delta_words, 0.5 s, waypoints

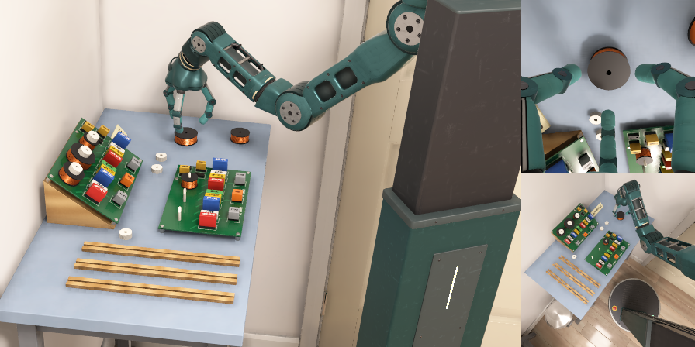R -121 887 1691, 0 100 0, 72 0 -70, 68, tips 0 -42 153, 37 21 152, -37 21 153. Base. Camera 949, 4 52 85, 100 -7 0

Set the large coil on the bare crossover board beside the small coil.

R right 2 down 39 away 4 tipaway 0 open 1t500500500i500500500m500500500
